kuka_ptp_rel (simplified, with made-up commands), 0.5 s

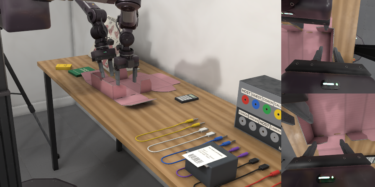R joints 83 26 -115 88 -62 -5 63, 465 -119 883, -1 0 -100, 100 -1 -1, 79. L joints 85 20 -119 99 -40 -4 75, 407 -36 902, 0 -36 -93, -100 1 -1, 36. Torso joints 841. Base. Camera -318 -1491 1446, 50 79 -37, 85 -53 1

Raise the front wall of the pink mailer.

R: PTP_REL {A1 -0.30, A2 -0.15, A3 -0.16, A4 -0.30, A5 0.31, A6 -0.15, A7 -0.12}
R: GRIP(79.5)
L: PTP_REL {A1 -8.71, A2 -3.92, A3 -4.46, A4 -7.51, A5 7.45, A6 -3.20, A7 -4.55}
L: GRIP(0.0)
SET_torso({t1 3.0})
